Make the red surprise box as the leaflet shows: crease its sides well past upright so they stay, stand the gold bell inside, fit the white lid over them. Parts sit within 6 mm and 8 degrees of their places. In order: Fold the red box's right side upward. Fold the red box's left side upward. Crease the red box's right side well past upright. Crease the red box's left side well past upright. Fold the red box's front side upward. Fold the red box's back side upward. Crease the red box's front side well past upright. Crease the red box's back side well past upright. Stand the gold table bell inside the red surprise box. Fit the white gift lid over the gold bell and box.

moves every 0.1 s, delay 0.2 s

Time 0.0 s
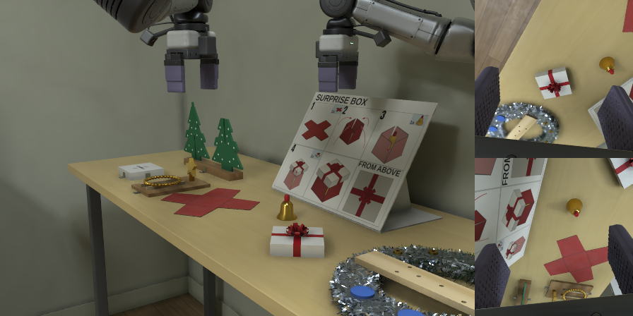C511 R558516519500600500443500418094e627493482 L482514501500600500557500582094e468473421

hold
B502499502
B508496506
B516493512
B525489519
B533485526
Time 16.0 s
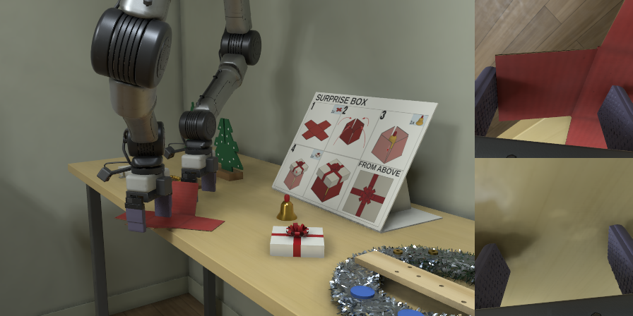C511 R480585563500600500540500592094e510489623 L457585509500600500540500592094e465495442

R510500524 L511500528
R509500519 L510500523e503504521
R507500515 L508499516e500502514
R502500508 L498495498
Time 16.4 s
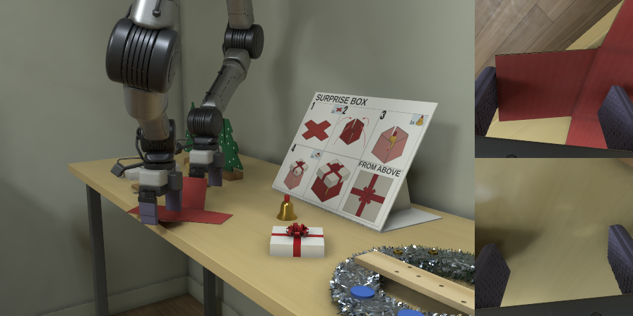C511 R485585573500600500540500592094e512485629 L462585521500600500540500592094e467497452

R500500502 L490491478
L484489460
L481490453
L480494453e490486459
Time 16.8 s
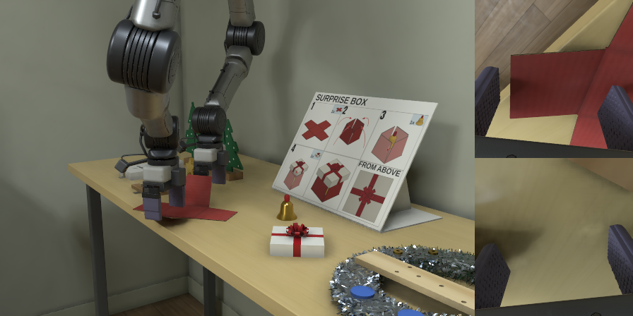C511 R486585576500600500540500592094e513484631 L461583518500600500540500592094e465496444

L482499458e491486466
L489501474
hold
L500500501
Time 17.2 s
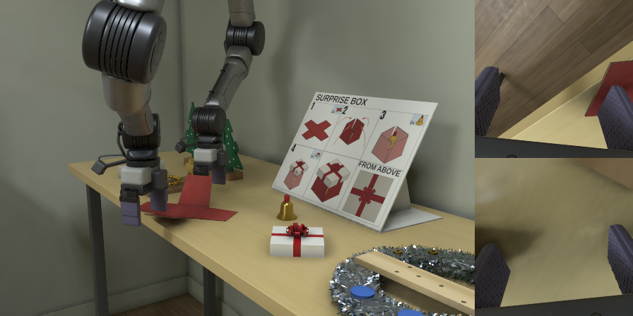C511 R486585576500600500540500592094e513484631 L453581499500600500540500592094e462491430

hold
R500501499 L500502499
R499503495 L500511500
R497505490 L500519501500501501500
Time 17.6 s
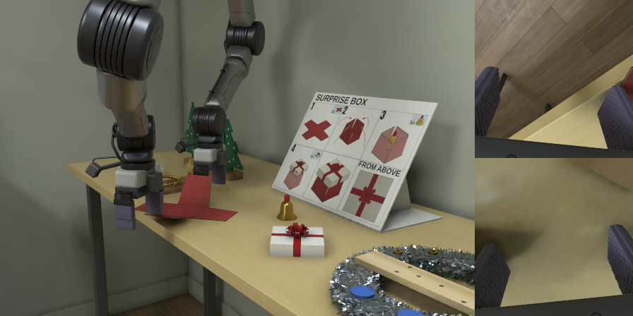C511 R486585576500600500540500592094e513484631 L453581498500600500540500592094e462491430

R494506483e500510485 L501514503
R492506479 L502503504
R492506478 L502494505
R491505481 L502491505
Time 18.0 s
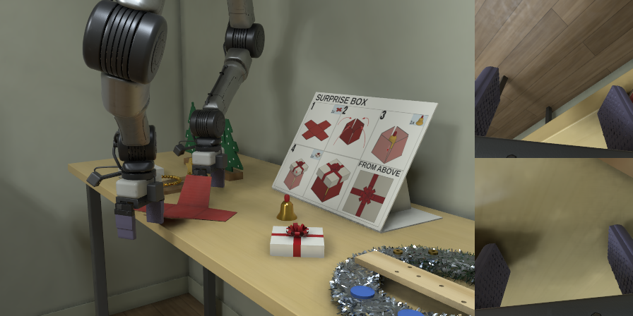C511 R485587571500600500540500592094e512488625 L453586499499600500541500591094e463492434

R495504488 L502489505
R498501495 L503488506
L505484512
L508481518
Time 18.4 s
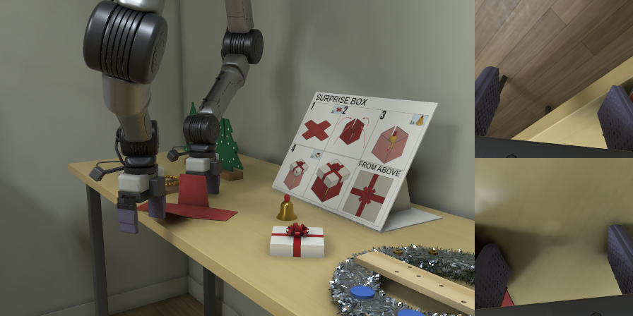C511 R482589564500600500540500592094e510490621 L454582501499600500541500591094e463492433

L510482524e498503512
L512487528e498505518
R500500500 L513493531
L513499531
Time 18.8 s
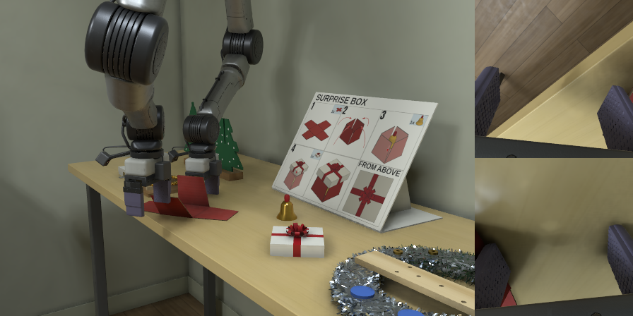C511 R482589564500600500540500592094e510490621 L457575509499600500541500591094e463493437

L512508527
L510516522
L507522516
L506522514
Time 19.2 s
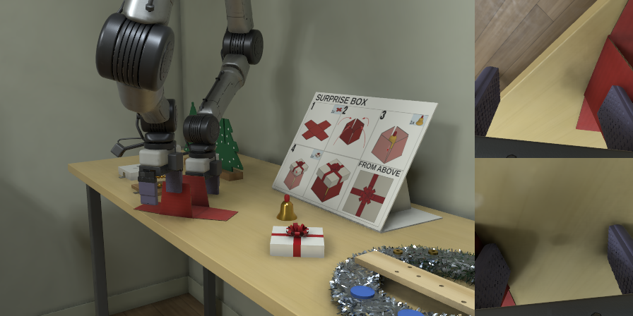C511 R482589564500600500540500592094e510490621 L462576521500600500541500591094e466497448

L504522510
L503521507
L501514503
hold
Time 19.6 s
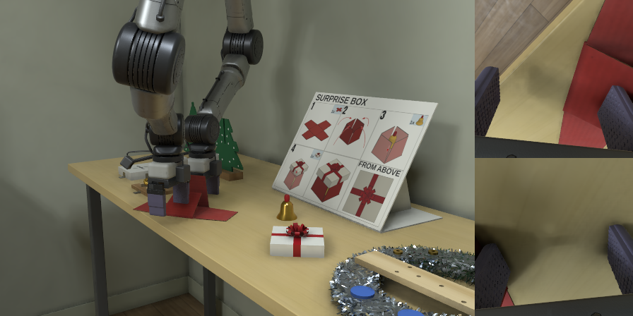C511 R482589564500600500540500592094e510490621 L465585526500600500541500591094e469498456

hold
hold
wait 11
L499492495e495498493
R500499500 L497484489
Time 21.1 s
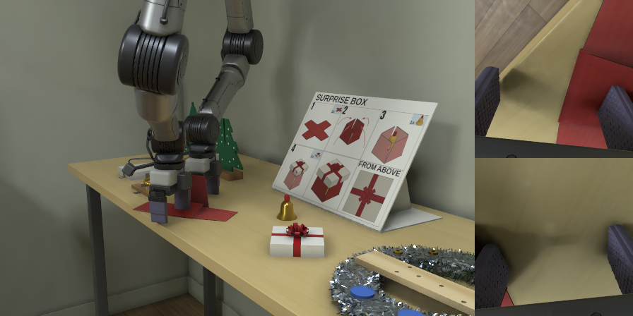C511 R482589564500600500540500592094e510490621 L465587527500600501541499591094e469498457

R499495498 L489486474
R500488498 L485496465
R499479496 L489511474
R498474495 L497520493
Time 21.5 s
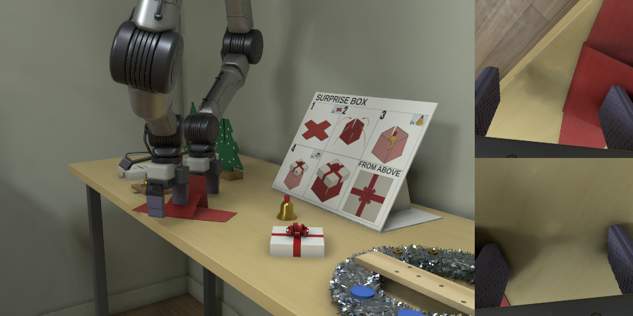C511 R482587564500600500540500592094e511490622 L462583520499600500541500591094e466496447

R496483491 L502516504
R494497485 L501506502
R492508480
R493513483
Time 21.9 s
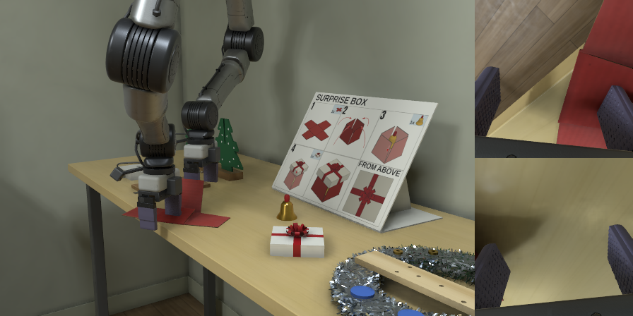C511 R480579561500600500540500592094e510489622 L461588517500600501541499591094e467497448

R494518487
R497519491
R499513496
hold
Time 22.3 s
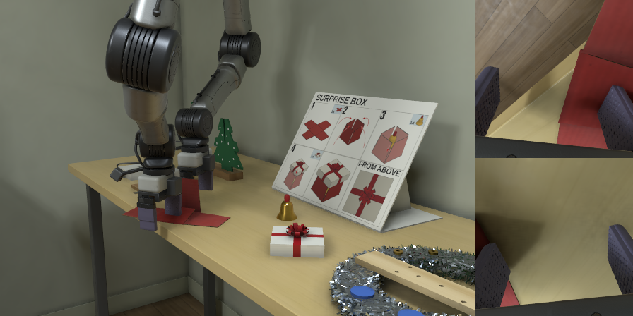C511 R477586555500600500540500592094e508493614 L461588517500600502541498591094e467497448

hold
hold
hold
hold
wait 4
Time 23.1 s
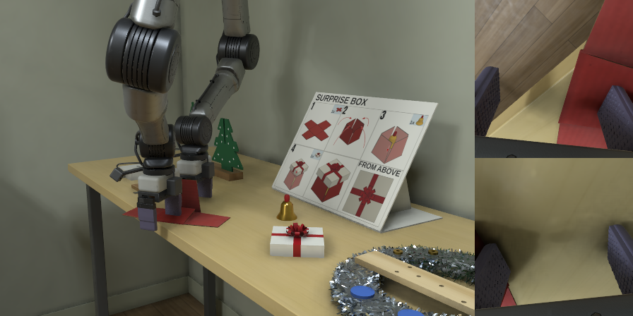C511 R477588554500600500540500592094e507494613 L461588517500600502541498591094e467497448

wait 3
R506497513 L501494499
R511494526 L503486502e496499497
R516494537 L505485512498499500500
R516495538 L506491517
R515497535 L507494516
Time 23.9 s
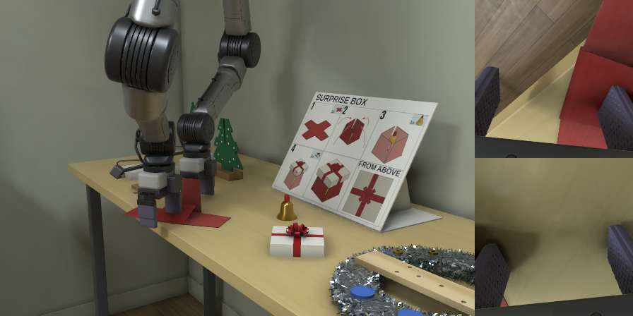C511 R480586561500600500540500592094e510490621 L462584518500600501541499591094e466497447

R513499529 L506494511
R507501516 L501492502
L497491493
L493494486
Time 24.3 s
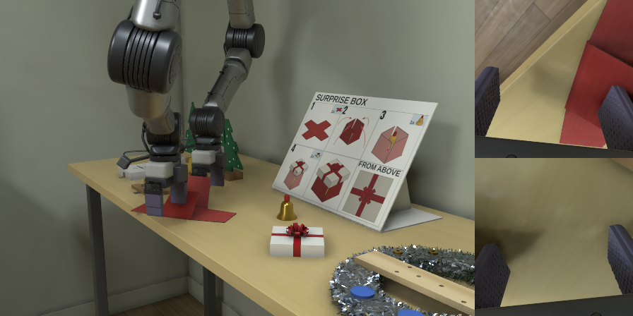C511 R486585574500600500540500592094e513485630 L464581523500600500540500592094e467497450

R500500499 L493498484
L494505486
L495509488
L497508493
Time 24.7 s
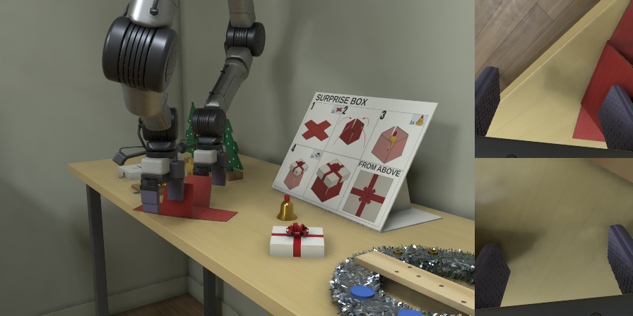C511 R486585575500600500540500592094e513485630 L461579518500600500540500592094e466496445

hold
hold
hold
R499491497 L501513500
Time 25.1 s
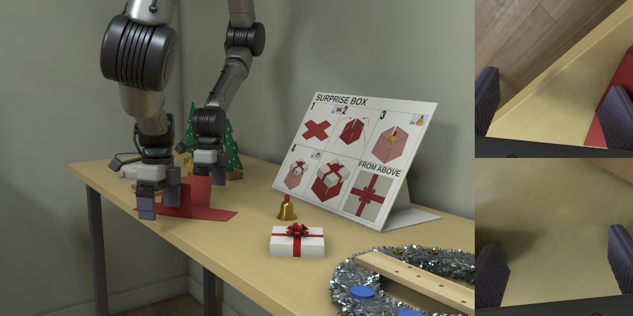C511 R486585575500600500540500592094e513485630 L460582515500600500540500592094e466496444

R498483494 L502524501501500500500e502503513
R495479487 L503520501
R491480478e501504494
R488485470
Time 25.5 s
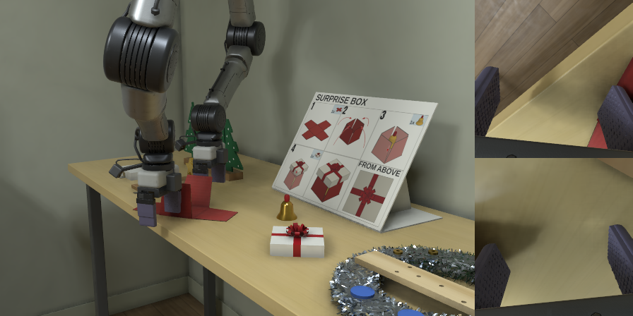C511 R486581573500600500540500592094e513484631 L461588516500600500540500592094e466497448

R489492471
R489503475 L500500501
R490512479
R493518482
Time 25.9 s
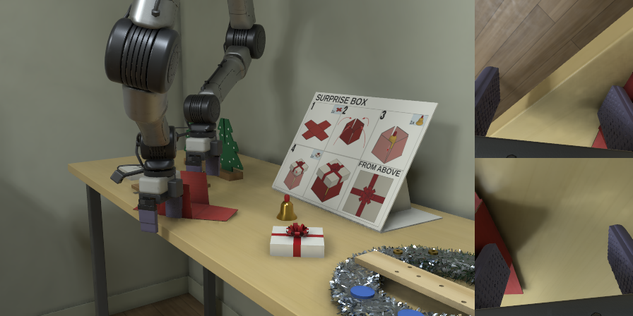C511 R481575562500600500540500592094e511488624 L461589516500600500540500592094e467497448

R494520485
R495521489 L500500500
R497521493
R499514497
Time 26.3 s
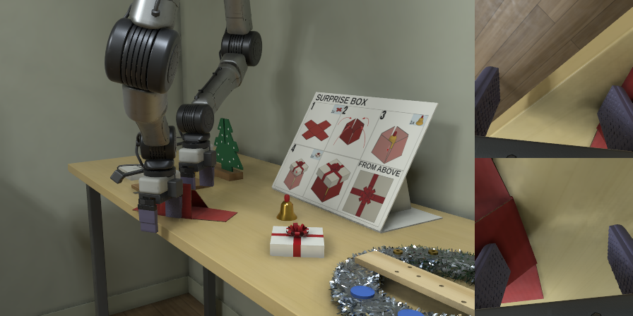C511 R478583555500600500540500592094e508493616 L461589516500600500540500592094e467497448

hold
hold
hold
hold
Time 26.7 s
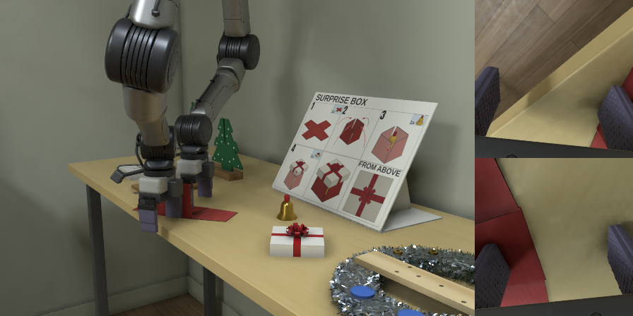C511 R477587553500600499540501592094e507494613 L461589516500600500540500592094e466497448

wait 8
R501492503
R502484506
R505481511500499500500
R507484516
R510490522500500500500
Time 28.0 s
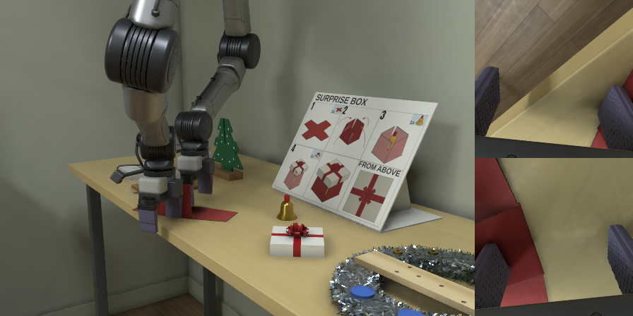C511 R478583555500600500540500592094e509492618 L461589516500600500540500592094e466497448

R507494526500501500496 L500498500
R488487528 L499489497
R466478527 L498478495
R450480519e476493514 L497468497
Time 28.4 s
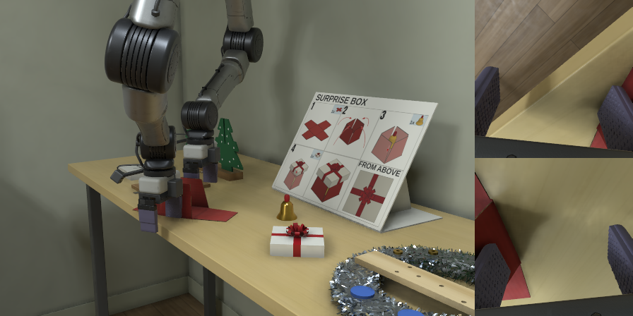C511 R481579564500600500540500592094e510487627 L461588516500600500540500592094e466497446

R447489509e473500502 L499463500
R448496494e470508488 L502463503
R450499480 L502469506
R458503469 L504479512
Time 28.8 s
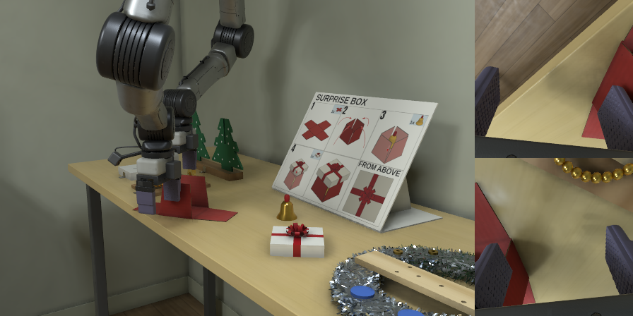C511 R461572571500600500540500592090e499486630 L461574515500600501540500592094e464494440

R467509464 L507490516
R477522465 L508497517
R484531469 L506502513
R492523482 L504502508
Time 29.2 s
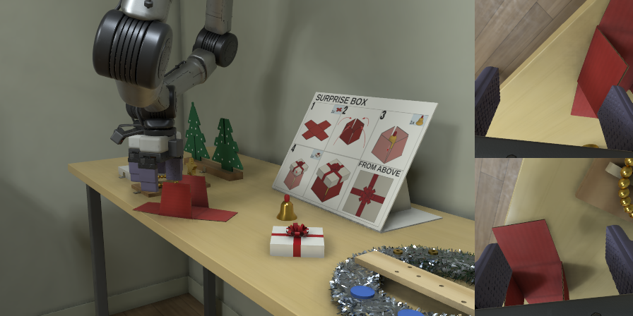C511 R444575559500600500540500592090e488493615 L463567520500600500540500592094e465495443

R497508494
hold
hold
hold
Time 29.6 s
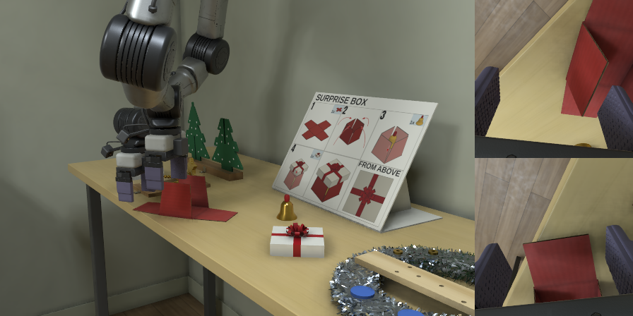C511 R441582552500600500540500592090e485495608 L464567523500600500540500592094e465496445

hold
R502510499
R503519498500499500500
R503519497
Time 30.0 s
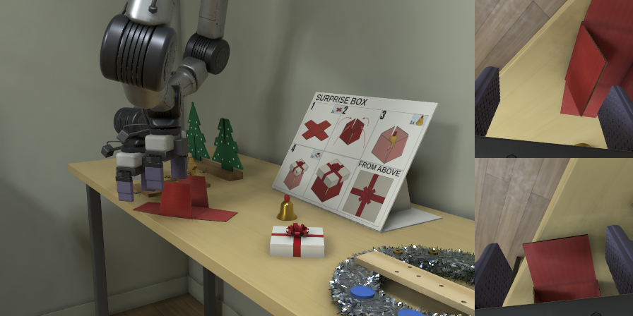C511 R441582552500600500540500592090e485495608 L464567523500600500540500592094e465496445

R501513499 L499502500
R500507500 L499511499e498500503
R500504500 L500519498e499501505
R500504500500500500500 L500515497
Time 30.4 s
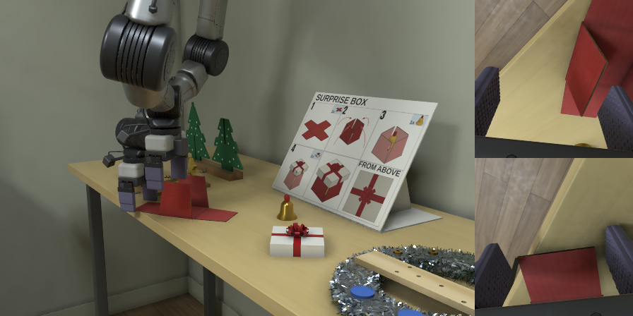C511 R442589551500600500539500592090e484496604 L464568523500600500540500592094e465496445

hold
hold
R500503500499500501480
hold
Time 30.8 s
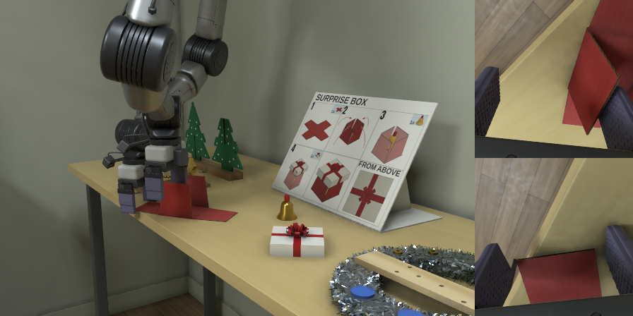C511 R442589551500600501539499592090e484496603 L464573522500600500540500592094e465496446

hold
hold
hold
R498503495497500501500
hold
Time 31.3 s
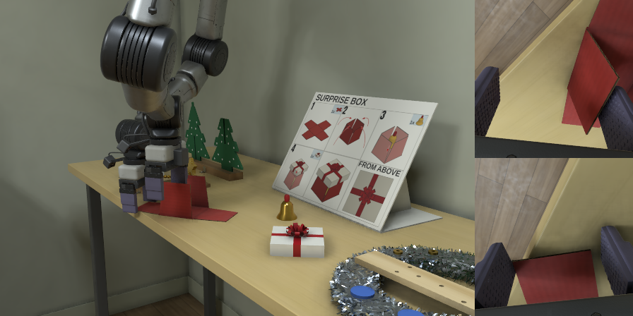C511 R443589553501600503539497592076e484496604 L464573523500600501540499592094e465496446

hold
L499500498
R499502497 L497500491
R499501497 L493501484
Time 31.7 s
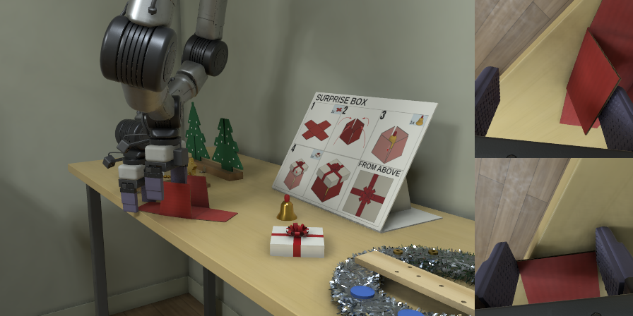C511 R442589552501600502539498592073e484496604 L464573522500600500540500592094e465496446

L492501482
L494501486
L497501492500499500500
L500500499
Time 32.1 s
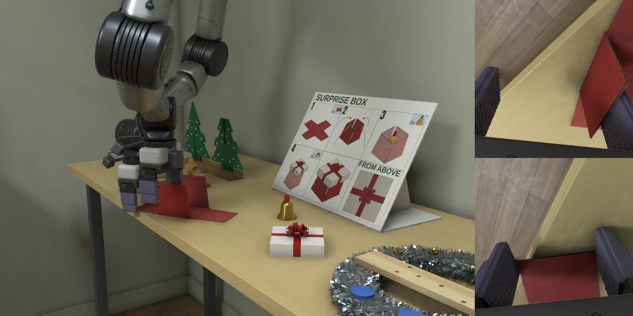C511 R442589552500600501539499592073e484496604 L461573516500600500540500592094e464495441

L506499513
L510498524
L508499520
hold
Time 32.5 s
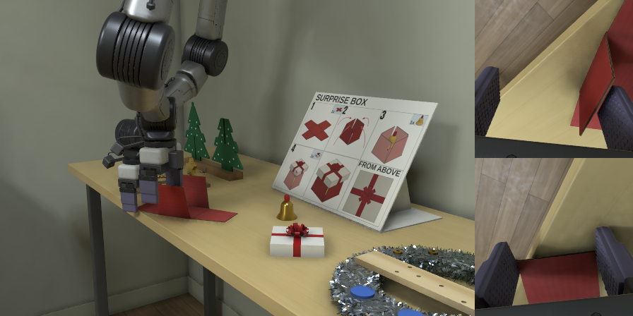C511 R442589552500600501539499592073e484496604 L463573521500600501539499592094e466496445

hold
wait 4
L501500499
hold
hold
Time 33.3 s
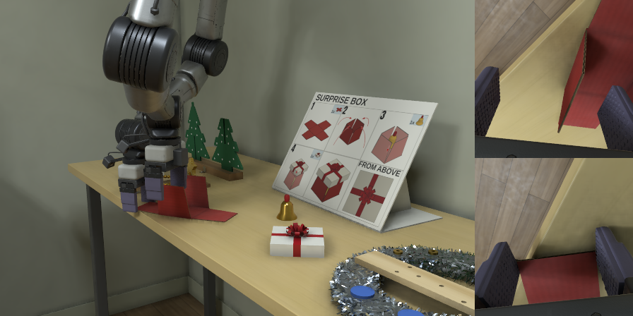C511 R442589552500600501539499592073e484496604 L464573522500600500539500592094e466496446

hold
L496488493500502500500
L492478484500503500500e489492480
L487483472e488489472
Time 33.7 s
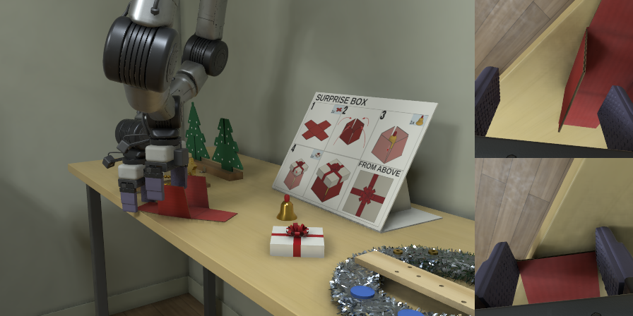C511 R442589552500600501539499592073e484496604 L464571522500600500540500592094e466496445

L486497467e491490471
L490512476
L496521493
L503517508
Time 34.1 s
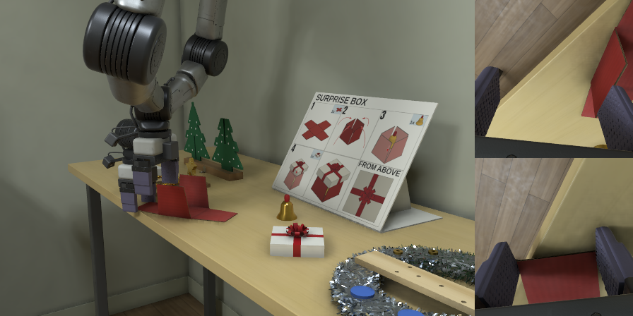C511 R442589551500600501539499592073e484496604 L459569510500600500542500591094e462492434

L506508514
L506502513
L504501508
L500501500
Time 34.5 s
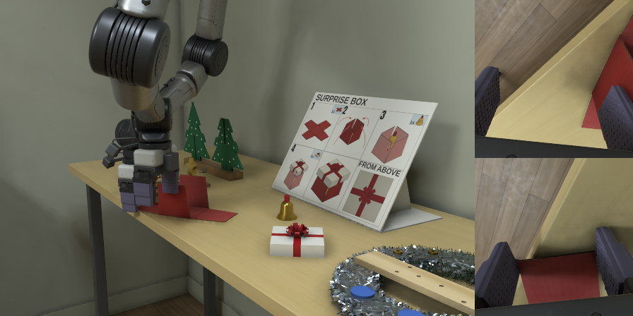C511 R442589551500600501539499592073e484496604 L460574515500600500542500591094e464494440

L498502494
L498502493
L499501497
hold
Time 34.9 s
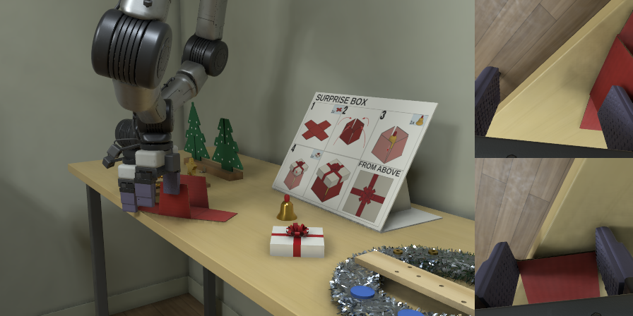C511 R442589551500600501539499592073e484496604 L460574514500600500542500591094e464494439

hold
L519505488500500500496
L538509478500499500500e520500482
L553511477e527501483
L552508488e528503492
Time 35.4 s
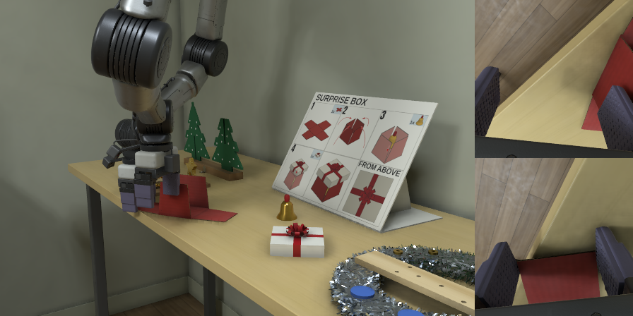C511 R442589552500600501539499592073e484496604 L465575511500600500541500591094e468494435

L553506504e529507505
L550505519e528510519
L543505531e525511530
L535506535e521510536
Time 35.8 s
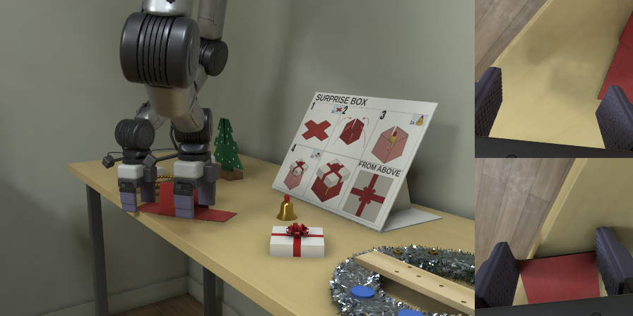C511 R442589551500600501539499592073e484496604 L486579508500600500541500591090e480497436

L524507535e516508536
L517507530e512506532
L509504518
hold
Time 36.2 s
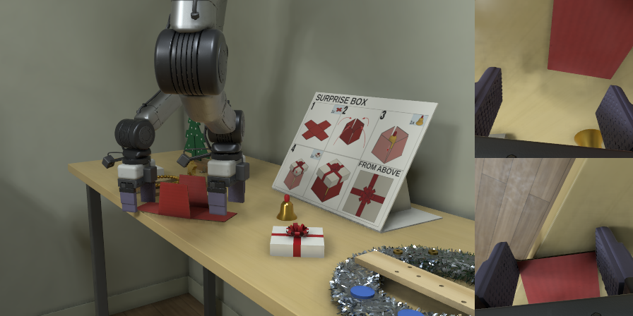C511 R442589551500600501539499592073e484496604 L499581522500600500541500591090e487500451

hold
hold
L497510499500501500500
L495519499
